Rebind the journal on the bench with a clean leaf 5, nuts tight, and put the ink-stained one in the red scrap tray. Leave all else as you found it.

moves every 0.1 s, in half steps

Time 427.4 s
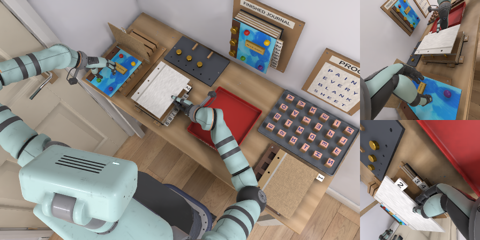C568 R463740367421487560489599508000t512535604i521544605m505545604e526730269 L398728391500600500408500461037t512486604i520435606m505435605e332653334

R503488497
R501492496502500501500
hold
hold
R501496498
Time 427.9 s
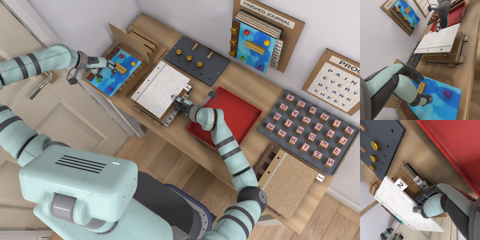C568 R463739366421486560489599509000t512535604i521544605m505545604e526730269 L398728391500600500408500461037t512486604i520435606m505435605e332653334

R504492493
R530476472496500499500
R557460447493500496500e554484462
R571460434494500494500e560482450
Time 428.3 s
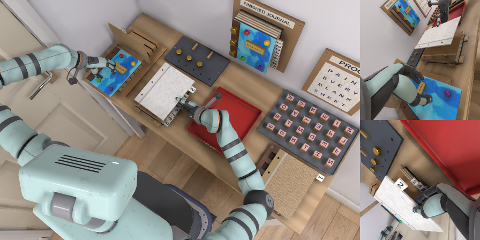C568 R470735361421489561491599506000t512535604i521544605m505545604e533728265 L398728391500600500408500461037t512486604i520435606m505435605e332653334

R576470432494498494500
R578480430495498496500
R577490430497500497500
R577494430497500497500
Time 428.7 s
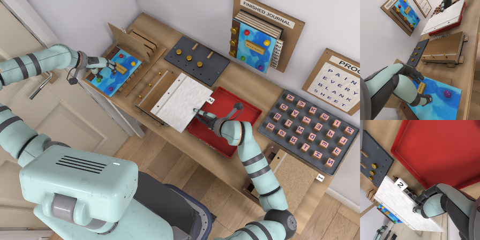C568 R487731346421495561495600502000t512535604i521544605m505545604e545724250 L398728391500600500408500461037t512486604i520435606m505435605e332653334

R579494428497498497500
R579494428
R577494428499498497500e525480422
R577496428497500497500
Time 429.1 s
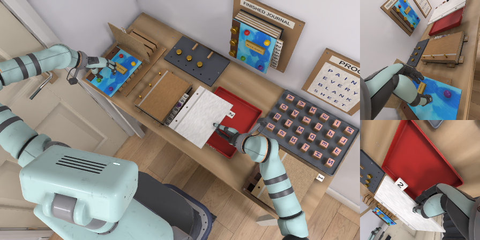C568 R504730331421498561497600500000t512535604i521544605m505545604e553719232 L398728391500600500408500461037t512486604i520435606m505435605e332653334

R578496430496500499500
R578494430497498497500
R579494428497498497500
R579496428497500497500
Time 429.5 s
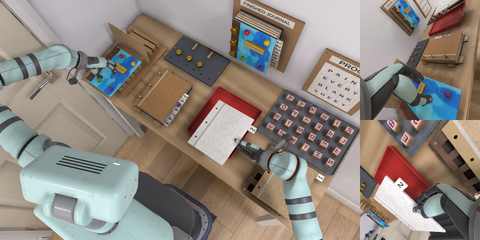C568 R521730316420502561500600497000t512535604i521544605m505545604e556711216 L398728391500600500408500461037t512486604i520435606m505435605e332653334

R578496430497500497500
R578496430497500497500
R580496431497500497500e497464451
R580496431497498497500
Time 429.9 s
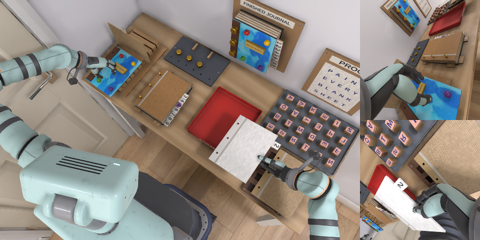C568 R539730301421505561502600494000t512535604i521544605m505545604e556702203 L398728391500600500408500461037t512486604i520435606m505435605e332653335

R580498431497498497500
R580498433497500497500
R579500435497500497500
R581506435497500497500
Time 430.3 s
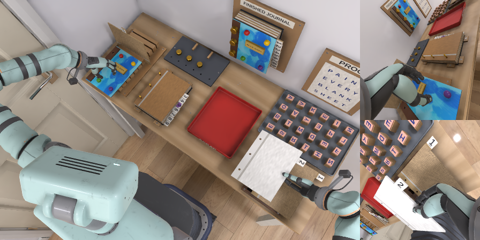C568 R556730287421509560504600492000t512535604i521544605m505545604e556693196 L398728391500600500408500461037t512486604i520435606m505435605e332653335

R581514437497500497500
R577524440497500497500
R567538448495500496500
R539554468
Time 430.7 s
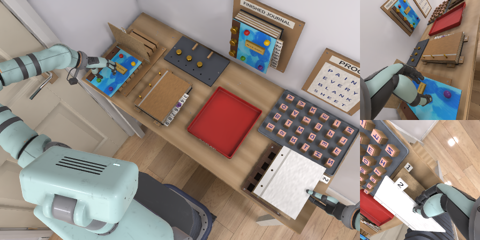C568 R573736275421512560507599489000t512535604i521544605m505545604e556691197 L398728391500600500408500461037t512486604i520435606m505435605e332653335

R512560489497500497500t505531481i495483491m499485491
R499538497492500485500t502512496i498494498m500495498
R496510501485500474500t500499500i500501500m500501500
R496498501483500474500t500499500
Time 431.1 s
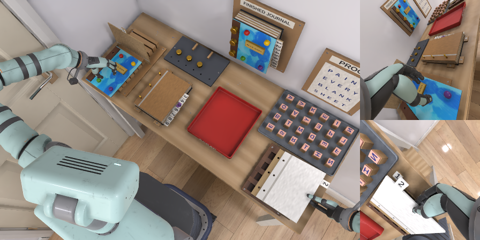C568 R575746274423524559517597483000t513534604i520546606m505546605e556693197 L398728391500600500408500461037t512486604i520435606m505435605e332653335

R496498501486500479500t500498499i500501499m500501499
R496498501488500479500i500502499m500502499
R496500499488500479500t500494500i500505500m500506500
R496502499487498481500t500489500i501510500m500510500
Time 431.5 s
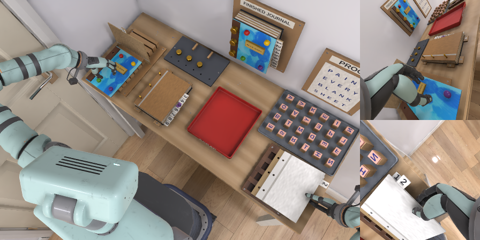C568 R574747274428542555532591473006t512531604i521549605m505550604e557688196 L398728391500600500408500461037t512486604i520435606m505435605e332653335

R496502501487498481500t500492501i500508501m500507501
R495502503487500481500i499506500
R495502503488500479500i499501500
R496506501486500479500
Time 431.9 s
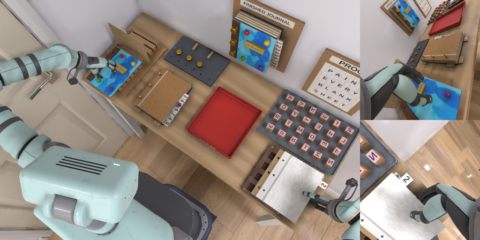C568 R574748274435557550545582465022t512523604i520557605m505557605e557685196 L398728391500600500408500461037t512486604i520435606m505435605e332653335

R499510497486498479500i500499500
R515504486489498482500
R529496475492500487500i500499500m500499500
R521496479
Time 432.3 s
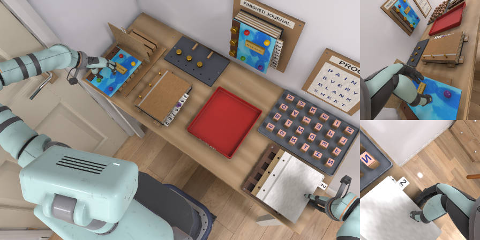C568 R577750272443570543556572458021t512523605i520556605m505557605e557682197 L398728391500600500408500461037t512486604i520435606m505435605e332653335

hold
hold
R498496499
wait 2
R498498499
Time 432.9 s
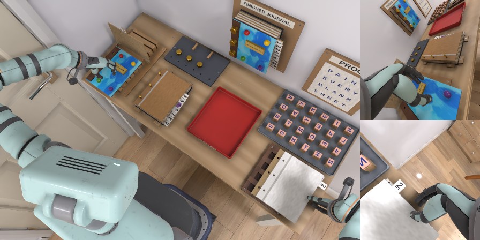C568 R578750271444570543556571458021t512523605i520556605m505556605e557682197 L398728391500600500408500461037t512486604i520435606m505435605e332653335

R496498499
hold
R498496499
hold
hold
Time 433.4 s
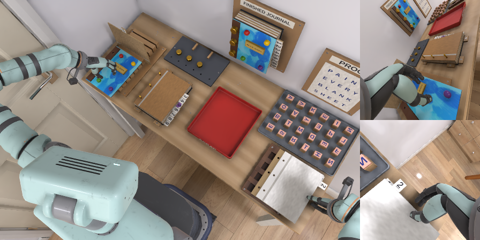C568 R578750271444570543556571458021t512523605i520556605m505556605e557682197 L398728391500600500408500461037t512486604i520435606m505435605e332653335

R498456499497500497500
R492418504494500494500
R469420524495500494500e502474507
R445440548
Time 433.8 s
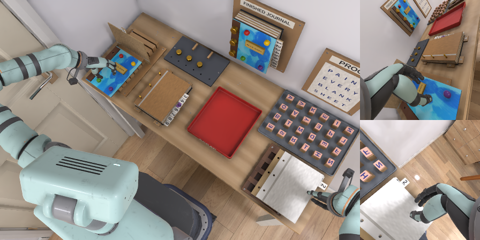C568 R573736275446574541559568456021t512523605i520556605m505556605e557676197 L398728391500600500408500461037t512486604i520435606m505435605e332653335

R433458561
R429472566498500499500
R429484566
R428490568
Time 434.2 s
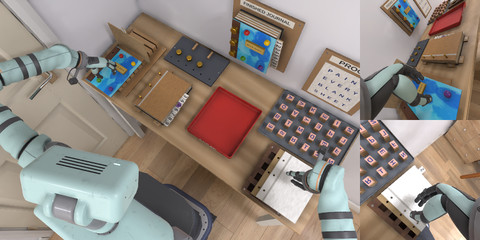C568 R558731290447575540559567455021t512523605i520556605m505556605e561681206 L398728391500600500408500461037t512486604i520435606m505435605e332653335

R428494568
R428498570
R430498570501500498500
R432498571
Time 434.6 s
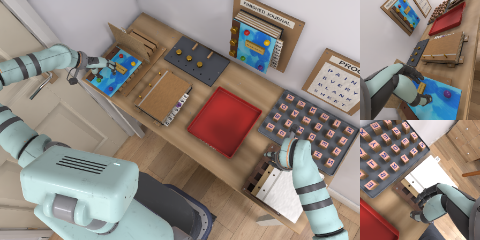C568 R542731305448575540560566454021t512523605i520556605m505556605e563688223 L398728391500600500408500461037t512486604i520435606m505435605e332653334

R432498571e495530591
R430500570e488528593
R432500571e481522593
R432498569500500500500e477516593
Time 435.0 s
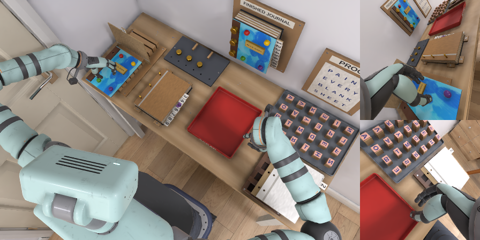C568 R527732322448575540560566454021t512523605i520556605m505556605e561694244 L398728391500600500408500461037t512486604i520435606m505435605e332653334

R432498569e471512593
R434500571e464508589
R434500571e458506587
R432500569501500498500e453504584
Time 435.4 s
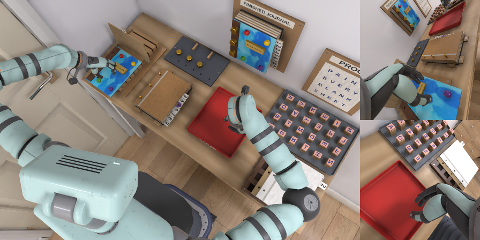C568 R511733338448576539560565454021t512523605i520556605m505556605e553695264 L398728391500600500408500461037t512486604i520435606m505435605e332653334

R432502569
R434502571e444488577
R434504569e440486571
R435504568e432492569
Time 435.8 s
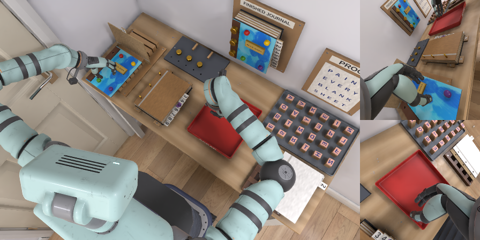C568 R496734354448576539561564454021t512523605i520556605m505556605e540693282 L398728391500600500408500461037t512486604i520435606m505435605e332653334

R433504567e425494566
R433510565e420490561
R440530557e424496549
R450552545503500499500e427510538
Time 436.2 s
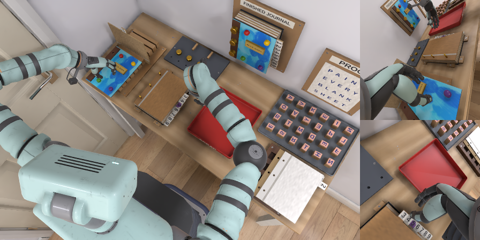C568 R481740368449577538561564454021t512523605i520556605m505556605e523691294 L398728391500600500408500461037t512486604i520435606m505435605e332652334

R465554531e442514526
R479540519
R492522506
hold
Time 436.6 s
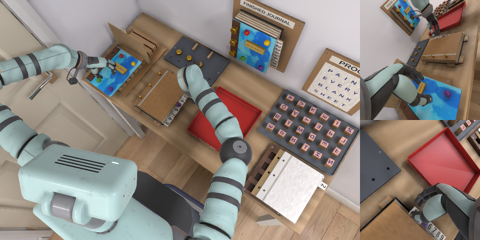C568 R477747372449577539561564454021t512523605i520556605m505556605e514694298 L398728391500600500408500461037t512486604i520435606m505435605e332653334

hold
hold
hold
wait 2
R503496497
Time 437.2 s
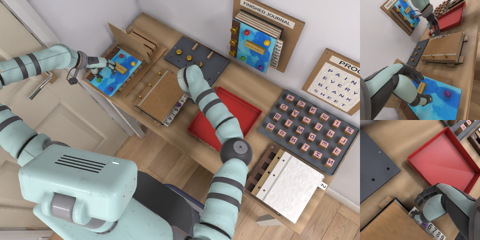C568 R477747372449576539561564454021t512523605i520556605m505556605e514694298 L398728391500600500408500461037t512486604i520435606m505435605e332653334

hold
hold
hold
R487500507501500504500
R476502516503500509500
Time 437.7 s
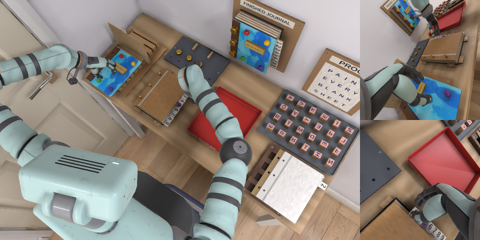C568 R476748373448576539560565454021t512523605i520556605m505556605e513694298 L398728391500600500408500461037t512486604i520435606m505435605e332653334

R482488511512500516500
R489472503519500525500
R486470498523500528500
R480476496521500527500
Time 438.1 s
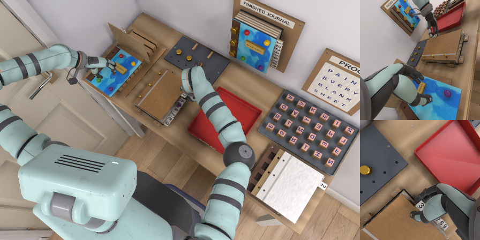C568 R472743375437561547549579463021t512523605i520556605m505556605e517699295 L398728391500600500408500461037t512486604i520435606m505435605e332653334

R476482490521500527500e526532477
R474486483521500526500
R476492478521500526500
R477496474519500527500
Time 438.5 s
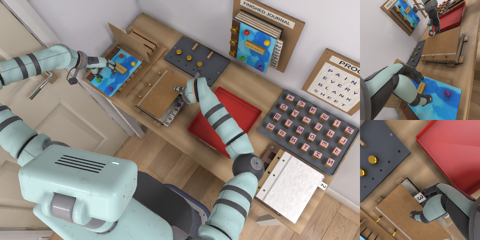C568 R466740373427539555532592476021t512523605i520556605m505556605e523708288 L398728391500600500408500461037t512486604i520435606m505435605e332653334

R479498468519500527500
R484500470519500525500t500503500i500497500m500497500
R491502481512500516500t500505500i500495500m500494500
R497506491t500505500i500495500
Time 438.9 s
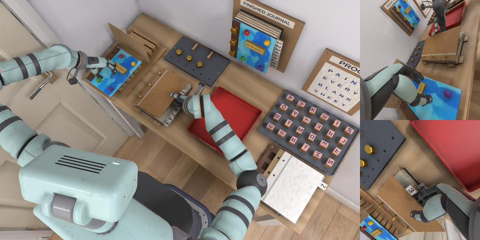C568 R462740367422520559515598488016t512525605i520554605m505554606e526719280 L398728391500600500408500461037t512486604i520435606m505435605e332653334

R501506496t500505500i500495500m500494500
R501506496t500505500i500495500m500494500
Rt500505500i500495500m500494500
R501498496503500503500t500505500i500494500m500494499
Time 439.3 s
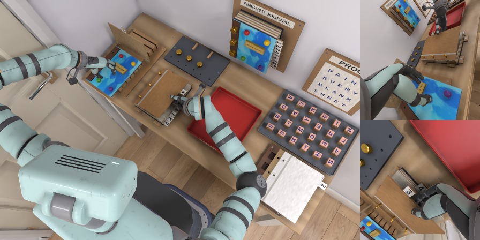C568 R462742367422519559515598488004t513531605i520548606m505547606e526720279 L398728391500600500408500461037t512486604i520435606m505435605e332653334

R501498498510500514500t500505500i500494500m500495499
R499500497518500522500t501508497i499496498m500495497
R499500497519500525500t503525487i497489494m499488493
R501498498518500522500t506538474i495483489m498482487
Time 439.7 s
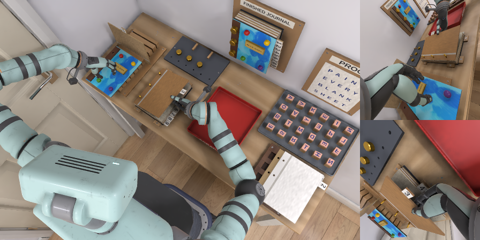C568 R462742367420502560501600498000t513532605i520544605m507544605e524727273 L398728391500600500408500461037t512486604i520435606m505435605e332653334

R503498497514500517500t507541471i495481489m496480487
R504496495511500512500m496479486
R504492495508500509500
R504492495506500508500
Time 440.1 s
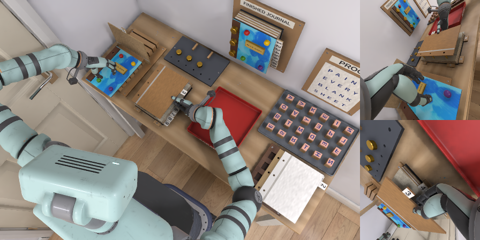C568 R463741367420489560491599506000t512534604i519544604m505544605e523732269 L398728391500600500408500461037t512486604i520435606m505435605e332653334

R504490495
R502488494501500503500
hold
hold
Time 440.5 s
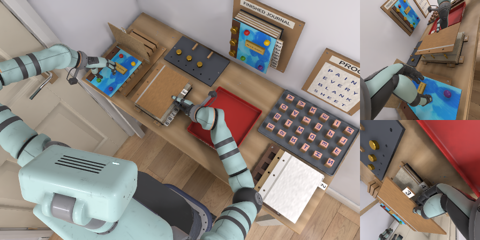C568 R463740367421486559489599508000t512534604i519544605m505544605e523732268 L398728391500600500408500461037t512486604i520435606m505435605e332653334

hold
R529474474499500497500
R558454449495502494500e553490464
R568456436495502494500
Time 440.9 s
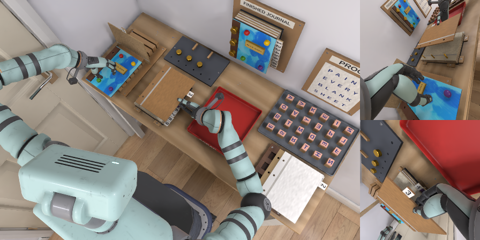C568 R471734360421490561492599506000t512534604i519544605m505544605e529731264 L398728391500600500408500461037t512486604i520435606m505435605e332653334

R572466432495500494500
R573478433
R573488433497498497500
R574492431497498497500
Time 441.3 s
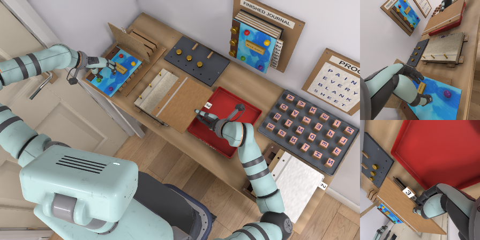C568 R488731346421494561495600503000t512534604i519544605m505544605e541728251 L398728391500600500408500461037t512486604i520435606m505435605e332653334

R574494431e535488427
R576494432499500497500e530486425
R577494430497500497500e528480425
R577494430
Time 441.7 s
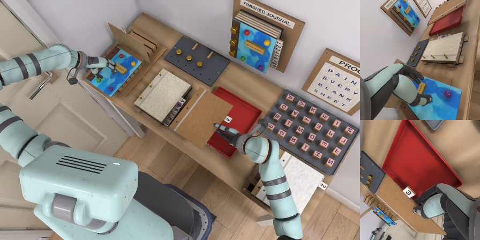C568 R504730331421497561497600501000t512534604i519544605m505544605e549724234 L398728391500600500408500461037t512486604i520435606m505435605e332653334

R574496431499498497500
R576496432499500497500
R576496432497500497500
R576496432
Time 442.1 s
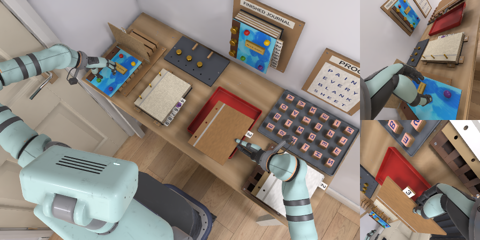C568 R521730316421500561500600499000t512534604i519544605m505544605e553717217 L398728391500600500408500461037t512486604i520435606m505435605e332653335

R576494432498500499500
R576494432497500497500e503466444
R575496434
R575496434499498497500
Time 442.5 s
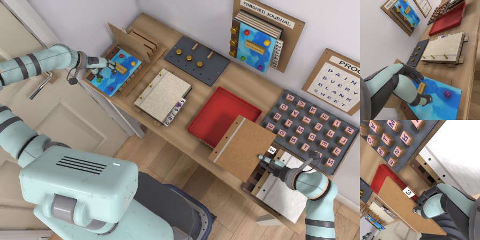C568 R538730302421503561501600497000t512534604i519544605m505544605e554709204 L398728391500600500408500461037t512486604i520435606m505435605e332653335

R575496434497500497500
R575496434
R577496434499500497500
R579498435497500497500
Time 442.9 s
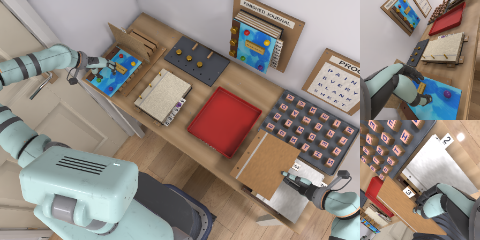C568 R555730288422506562504600495000t512534604i519544605m505544605e554700196 L398728391500600500408500461037t512486604i520435606m505435605e332653335

R579502437497500497500
R578504439
R578510439497500497500
R574522444497500495500
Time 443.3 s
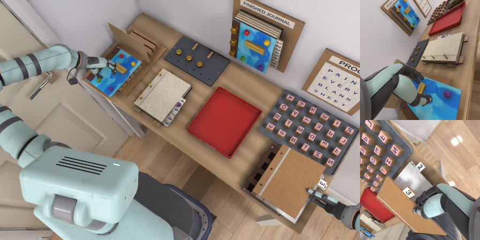C568 R573733275422509562506600493000t512534604i519544605m505544605e555694194 L398728391500600500408500461037t512486604i520435606m505435605e332653335

R564536451497500495500
R536550472
R511556491497500497500t505532482i497485493m499484491
R501536498490500486500t501512496i499495498m500494498
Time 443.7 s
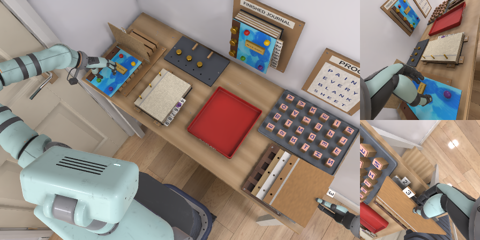C568 R580744270422513561509599491000t512534604i520544605m505545605e556697198 L398728391500600500408500461037t512486604i520435606m505435605e332653335

R496508499482498476500t500499500i499500500m500501500e499490491
R496496501482498476500t500499500i499501500
R496498501484500478500t500498499i499502499m499501499
R496498501484500478500t500498499i500502499m500502499
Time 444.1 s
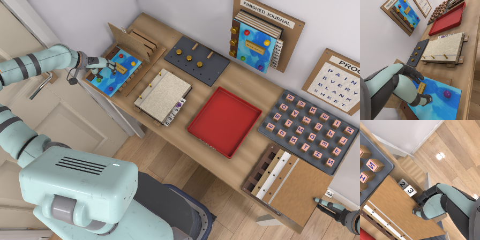C568 R580745270426535557527594478003t512531604i519547605m505547605e556694196 L398728391500600500408500461037t512486604i520435606m505435605e332653335

R496498501485498481500t500495500i500506500m500506500
R496500501485500481500t501491501i501510501m500510500
R495502503485500481500t501493501i501508501m500507500
R493502502485498481500
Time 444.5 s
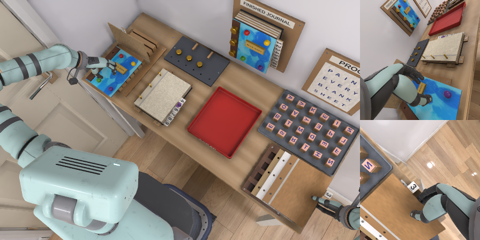C568 R579746271432552552541586468019t512524604i520556605m505556605e556690195 L398728391500600500408500461037t512486604i520435606m505435605e332653335

R494504500485498481500
R496508501486500479500i500499500
R500508500486500479500i500499500m501500500
R515502486488498484500
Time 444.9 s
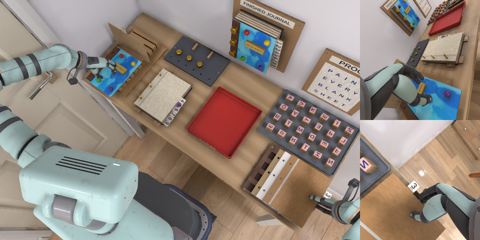C568 R579749271441567545553574459020t512523604i520556606m505556605e557687196 L398728391500600500408500461037t512486604i520435606m505435605e332653335

R527498475491500489500
R521496481494500494500
R507496492
hold
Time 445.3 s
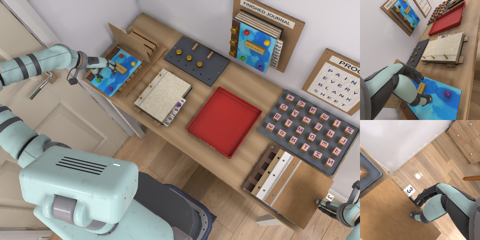C568 R583749268443571542556571457020t512523604i520555606m506556605e557685196 L398728391500600500408500461037t512486604i520435606m505435605e332653335

hold
hold
hold
R498498499
R496498499
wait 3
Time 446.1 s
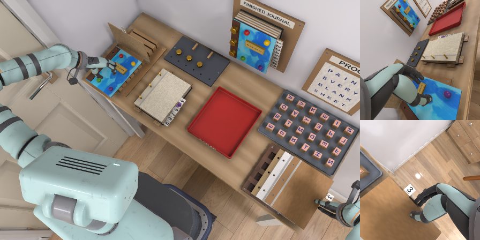C568 R583749268443571542556571457020t512523604i520555606m506556605e557685196 L398728391500600500408500461037t512486604i520435606m505435605e332653335

R498458499499500496500
R494420505496500492500
R469424524
R446444546498500499500
